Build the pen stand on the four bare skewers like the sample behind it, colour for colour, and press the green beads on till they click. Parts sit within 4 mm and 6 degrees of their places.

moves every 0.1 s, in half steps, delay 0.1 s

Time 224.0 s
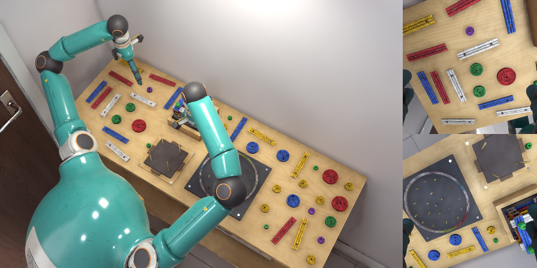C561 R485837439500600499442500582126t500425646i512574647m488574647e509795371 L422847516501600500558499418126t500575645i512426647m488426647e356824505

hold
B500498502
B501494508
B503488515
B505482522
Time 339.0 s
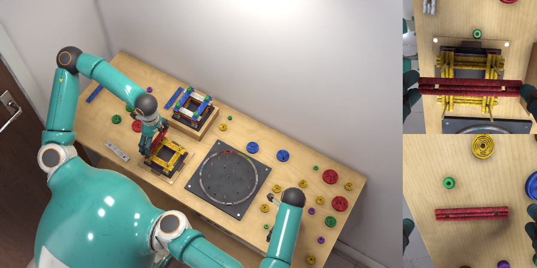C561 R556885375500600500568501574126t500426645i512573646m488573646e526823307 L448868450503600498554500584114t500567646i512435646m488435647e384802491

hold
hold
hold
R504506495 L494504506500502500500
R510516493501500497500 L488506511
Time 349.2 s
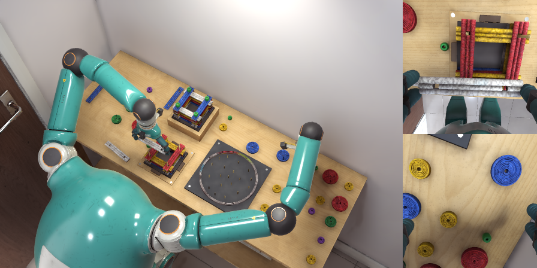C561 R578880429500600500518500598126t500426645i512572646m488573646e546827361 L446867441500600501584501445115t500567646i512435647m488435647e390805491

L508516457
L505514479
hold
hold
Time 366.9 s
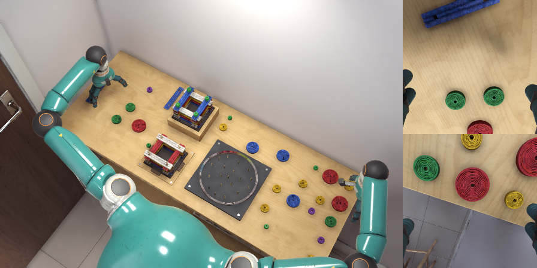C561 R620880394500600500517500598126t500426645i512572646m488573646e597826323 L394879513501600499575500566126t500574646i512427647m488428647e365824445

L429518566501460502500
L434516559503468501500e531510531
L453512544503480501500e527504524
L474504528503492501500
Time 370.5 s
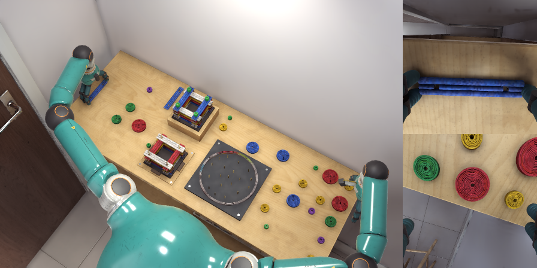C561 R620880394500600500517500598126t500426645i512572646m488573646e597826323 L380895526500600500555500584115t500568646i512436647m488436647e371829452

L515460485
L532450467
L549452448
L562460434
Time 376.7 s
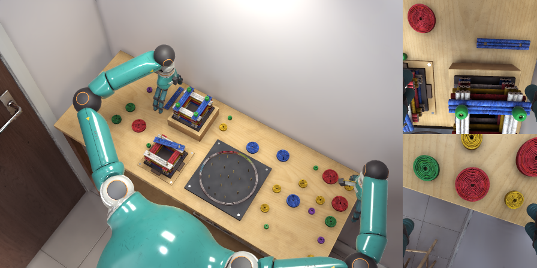C561 R620880394500600500517500598126t500426645i512572646m488573646e597826323 L459865502500600499555501583126t500573645i512427647m488427647e397823465

L498576560e515526510
L500578538e510530510
L499562519e500520504
L501540506
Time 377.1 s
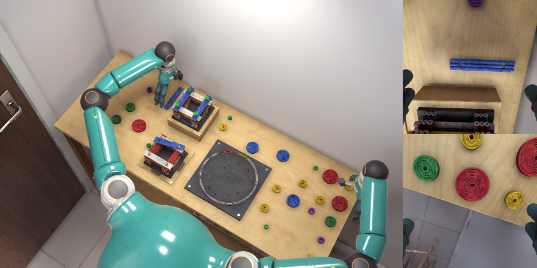C561 R620880394500600500517500598126t500426645i512572646m488573646e597826323 L458879511500600499555501583126t500573645i512427647m488427647e399828467

L500520500
L502506499
hold
hold
L505506504
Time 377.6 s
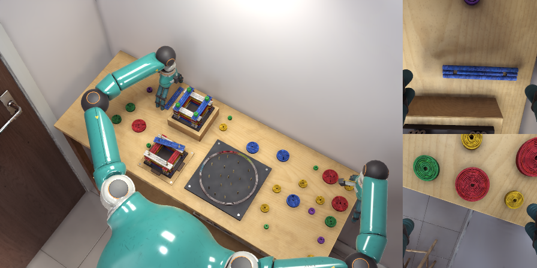C561 R620880394500600500517500598126t500426645i512572646m488573646e597826323 L459883512500600500555500584126t500573645i512427647m488427647e399829467

L508514511
L511532517
L510548515
L506548511
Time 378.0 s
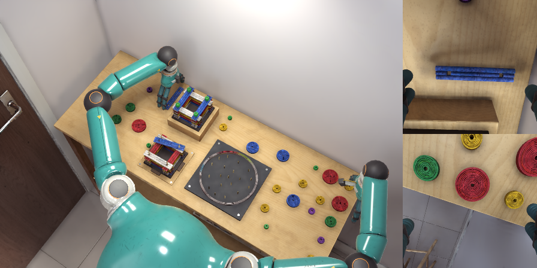C561 R620880394500600500517500598126t500426645i512572646m488573646e597826323 L461888514500600500555500584126t500573645i512427647m488427647e403832468

L502538504
L500526500502498499500
L499516498
L500506500500500500500
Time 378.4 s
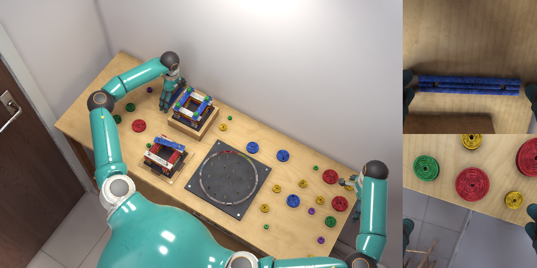C561 R620880394500600500517500598126t500426645i512572646m488573646e597826323 L461896515500600500554500584126t500573645i512427647m488427647e402835468

hold
Lt500500501
Lm500501500
Lt500495501i500504500m500504500
Lt500495500i500505500m500505500
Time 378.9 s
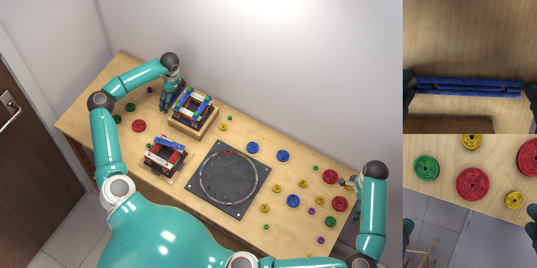C561 R620880394500600500517500598126t500426645i512572646m488573646e597826323 L461896515500600500554500584126t500572646i512429647m488429647e403835468

Li500505500m500505500
Lt500495500i500505500m500505500
Li500505500m500506500
Lt500495500i500506500m500506500
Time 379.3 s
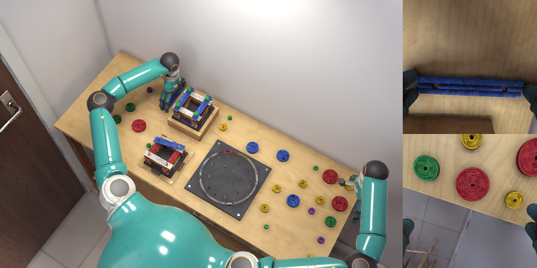C561 R620880394500600500517500598126t500426645i512572646m488573646e597826323 L461896515500600500554500584118t500569645i512434646m488434646e403835468

Lt500499500i500502500m500506500
Lt500498501i500502501m500503501
Lt500494503i500505502m500505502
Lt500490503i500508502m500507502
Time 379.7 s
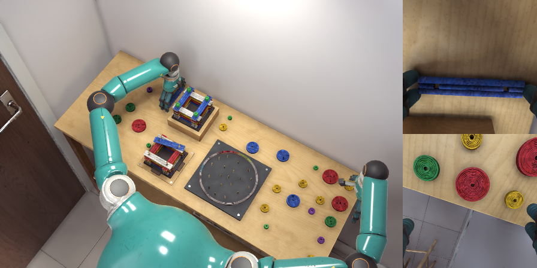C561 R620880394500600500517500598126t500426645i512572646m488573646e597826323 L461896515500600500554500584116t500569646i512435647m488435646e403835468

L500502500t500489503m500508502
L500492500i500509502m500508502
L498478496t500489502
L488456486
L475442470
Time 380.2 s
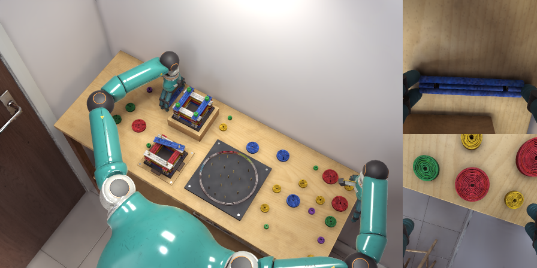C561 R620880394500600500517500598126t500426645i512572646m488573646e597826323 L461892515500600500555500584115t500568646i512436647m488436647e401833468

L462440450
L457446433
L458454423
L461460416
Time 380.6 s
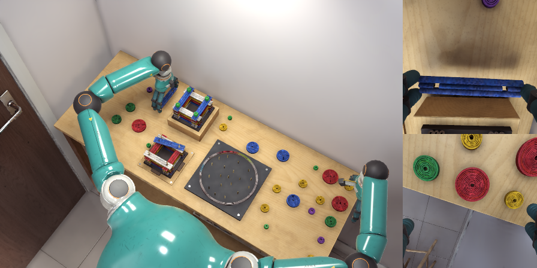C561 R620880394500600500517500598126t500426645i512572646m488573646e597826323 L452880502500600501555499584115t500567646i512436647m488436647e387827462

L467464411
L473468408
L481470406
L489472404
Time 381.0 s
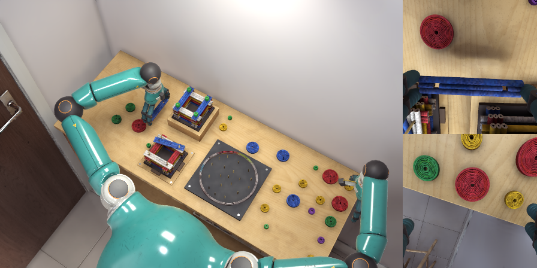C561 R620880394500600500517500598126t500426645i512572646m488573646e597826323 L445872480500600501555499584115t500567646i512436647m488436647e376823454

L497478402
L504482402
L511488407
L517494418
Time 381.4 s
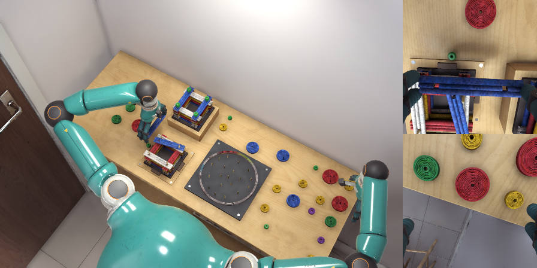C561 R620880394500600500517500598126t500426645i512572646m488573646e597826323 L446868461500600501555499584115t500567646i512436647m488436647e373821451

L515504444
L511512469e504494503
L504510486
hold
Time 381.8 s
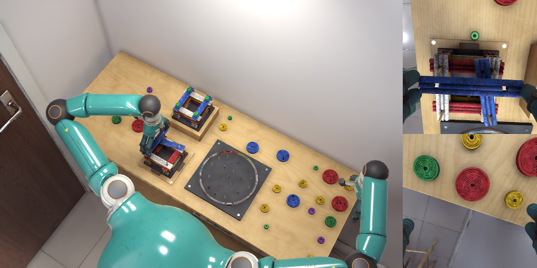C561 R620880394500600500517500598126t500426645i512572646m488573646e597826323 L448869450500600501555500584115t500567646i512436647m488436647e374820452

hold
hold
hold
L495502503
L488506507
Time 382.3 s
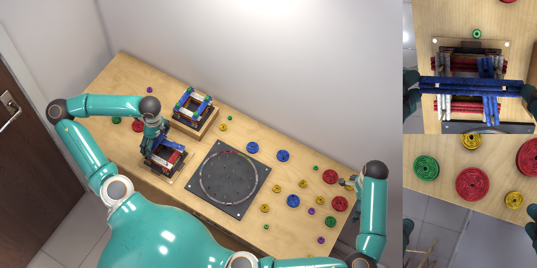C561 R620880394500600500517500598126t500426645i512572646m488573646e597826323 L448869450500600500555500584115t500567646i512436647m488436647e374820451

L488506507
L491506505
L496508502
L498510501
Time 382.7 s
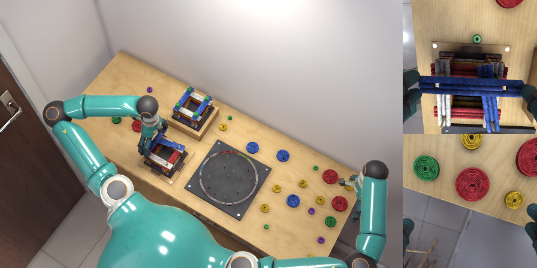C561 R620880394500600500517500598126t500426645i512572646m488573646e597826323 L446871452500600500555500584115t500567646i512436647m488436647e372821450

L499512498
L499516498
L500520500
L500522500
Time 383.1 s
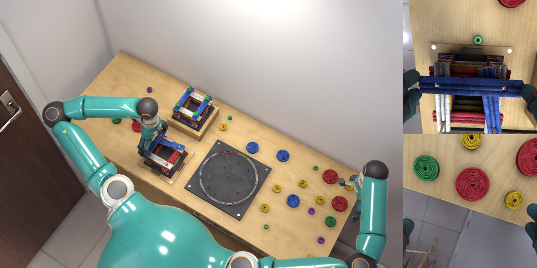C561 R620880394500600500517500598126t500426645i512572646m488573646e597826323 L446874451500600500555500584115t500567646i512436647m488436647e371821450

L500518500
L500514500
L500510500
hold
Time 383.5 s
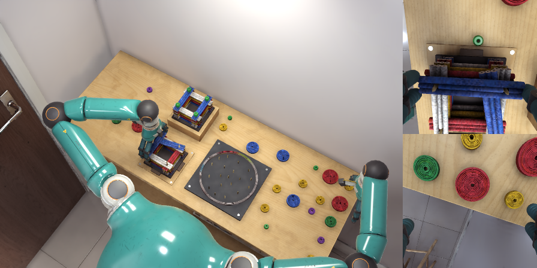C561 R620880394500600500517500598126t500426645i512572646m488573646e597826323 L446877451500600500555500584115t500567646i512435647m488435647e371822450

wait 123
Lt500491502m500509502
hold
hold
hold
hold
hold
hold
hold
hold
hold
hold
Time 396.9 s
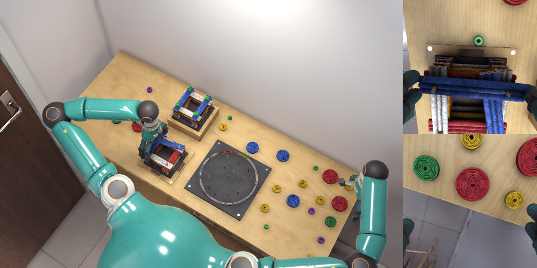C561 R620880394500600500517500598126t500426645i512572646m488573646e597826323 L446877451500600500555500584115t500568645i512436647m488436647e371822450

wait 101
Lt500490502m500507501
hold
hold
hold
hold
hold
hold
hold
hold
hold
hold
hold
hold
hold
hold
hold
hold
hold
hold
hold
hold
hold
hold
hold
hold
hold
hold
hold
hold
hold
hold
hold
hold
hold
hold
hold
hold
hold
hold
hold
hold
hold
hold
R490492503 L500494500
R475484509500498500500 L500486500
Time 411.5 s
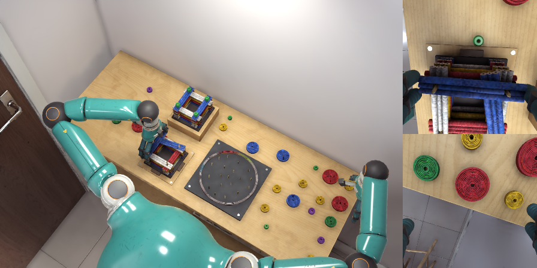C561 R619880394500600500517500598126t500426645i512572646m488573646e597826323 L446877451500600500555500584115t500568645i512436647m488436647e371822450

R449480519500494500500 L500478500
R424480528500490500500 L500472500
R407482534500484500500 L499466503
R400486538500478500500 L496462505
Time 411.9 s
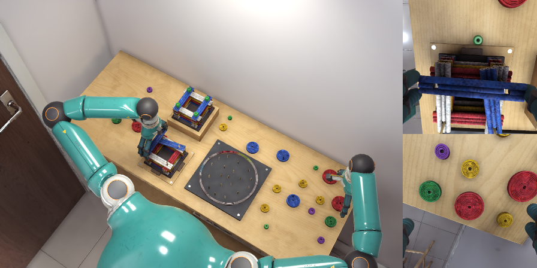C561 R604875400501600500510500600126t500426645i512572646m488573646e597824326 L446871452500600500555500584115t500568645i512436647m488436647e372821450

R397488537500474500500e497488536 L479468516
R397490537498472501500e495486541 L461478533
R397490537499472503500 L441488546
R397492537501472502500 L426494556
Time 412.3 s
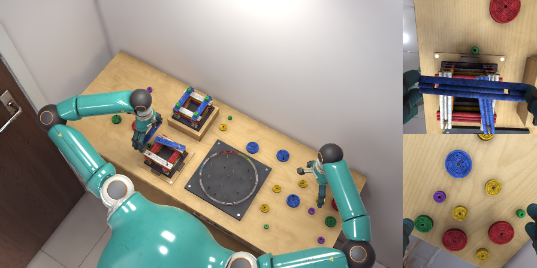C561 R578873409500600500486500599126t500426645i512572646m488573646e596822335 L435866459500600500555500584115t500568645i512436647m488436647e365821444

R397492537500472500500 L421498561
R397492537500472500500e483490566 L421500563e463508456
R397494537501472502500e478488569 L420502562e472510465
R397494537501472502500e474490573 L420502562
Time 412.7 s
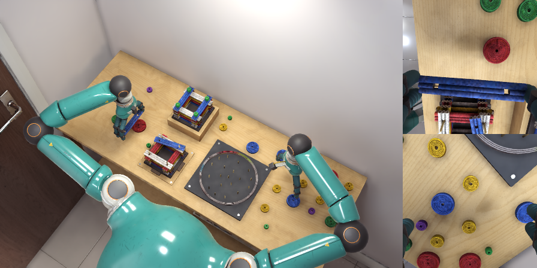C561 R555871416500600500465500594126t500426645i512572646m488573646e592820349 L417865473500600500555500584115t500568645i512436647m488436647e357822434

R397494537500472500500e466490580 L421502561
R397494537498472501500e461492580 L423504560
R397494537498472501500e456494578 L427504558
R398494539501472502500e449494578 L435504551
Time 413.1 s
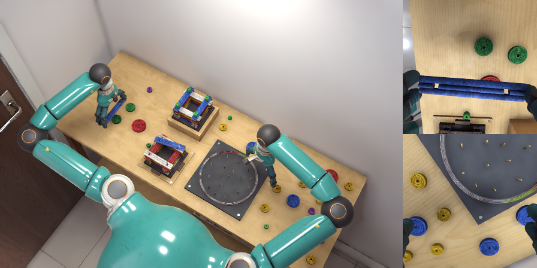C561 R532870424501600499446501584126t500426645i512572646m488573646e583818367 L401866485500600500555500584115t500568645i512436647m488436647e354823429

R397496537501472502500e443492574 L453504535
R397494537500474500500 L473500521
R399496536500474500500 L488500511
R399496536503472501500
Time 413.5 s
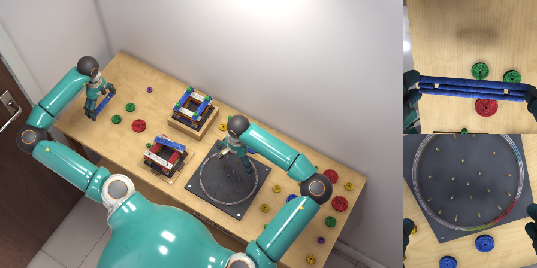C561 R510869432500600499430501571126t500426645i512572646m488573646e569817383 L395867490500600500555500584115t500568645i512436647m488436647e354823429

R397496537503472501500
R397496537500472500500e413492554
R397494537500472500500
R399496536501472502500
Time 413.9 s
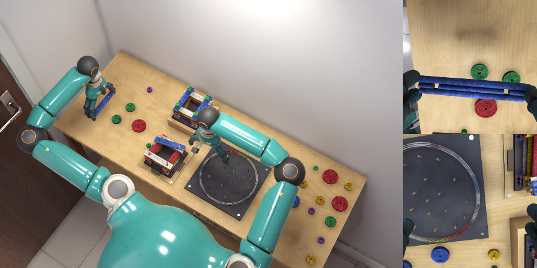C561 R489868439501600499417501556126t500426645i512572646m488573646e549816395 L395867490500600500555500584115t500568645i512436647m488436647e354822429

R399498536501472502500
R400496538502474499500
R404494536502478499500e392498520
R412496532501484502500e401498510
